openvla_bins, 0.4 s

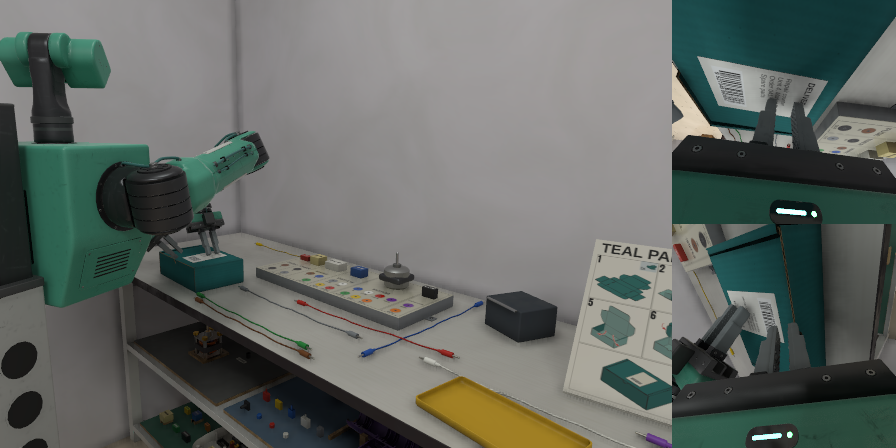R -479 84 1460, 48 65 59, -56 74 -37, 11. L -389 84 1539, 31 94 -17, 75 -13 65, 18. Base. Camera 1254, 1 -98 -19

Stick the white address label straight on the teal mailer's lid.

156 117 81 105 124 152 25 128 128 128 128 128 128 43 128 128 128
